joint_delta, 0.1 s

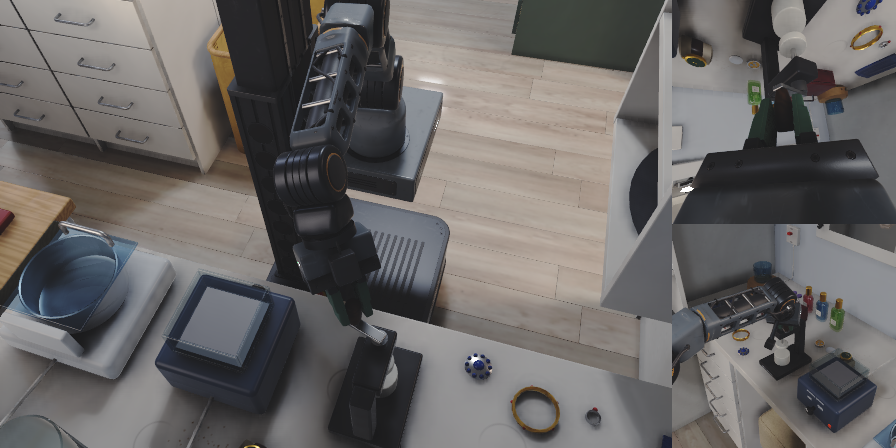R joints 82 25 71 23 56 -41, 199 -580 1073, 38 -43 -82, 76 65 1, 22. Torso joints 393. Camera 335 -916 1749, -24 55 -80, 95 32 -7

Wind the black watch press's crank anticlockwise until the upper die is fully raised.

R501505494498498503496
